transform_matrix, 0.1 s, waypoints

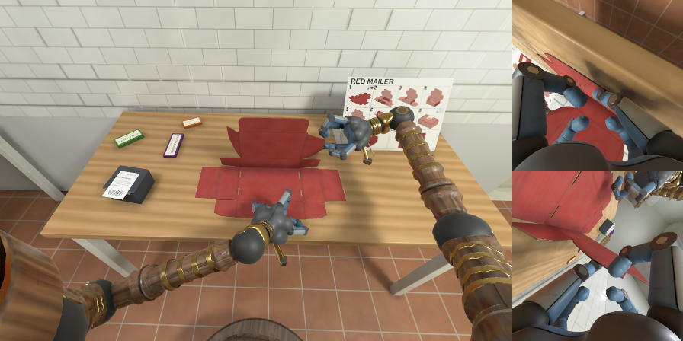R 756 -99 160, -27 91 -31, 1 32 95, 15, tips 0 0 179, 35 0 132, 0 34 132, -34 0 132. L 544 -11 16, 74 -29 -60, -56 22 -80, 15, tips 0 0 178, 34 0 132, 0 -34 132, -34 0 132. Base. Camera 111 12 728, 65 11 -76, 17 -99 0
right matrix: -0.962 0.011 -0.274 0.756 -0.256 0.323 0.911 -0.099 0.098 0.946 -0.308 0.160; gripper: 0.015; thumb: 0.000 0.000 0.179; index: 0.035 0.000 0.132; middle: 0.000 0.034 0.132; ring: -0.034 0.000 0.132
left matrix: -0.364 -0.559 0.745 0.544 -0.931 0.218 -0.291 -0.011 0.000 -0.800 -0.600 0.016; gripper: 0.015; thumb: 0.000 0.000 0.178; index: 0.034 0.000 0.132; middle: 0.000 -0.034 0.132; ring: -0.034 0.000 0.132
base: 0.000 0.000 0.000

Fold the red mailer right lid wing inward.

right matrix: -0.940 -0.018 -0.341 0.736 -0.326 0.343 0.881 -0.101 0.101 0.939 -0.328 0.158; thumb: 0.000 -0.001 0.179
left matrix: -0.366 -0.563 0.741 0.543 -0.930 0.223 -0.291 -0.011 -0.001 -0.796 -0.605 0.006; gripper: 0.042; thumb: 0.000 0.027 0.189
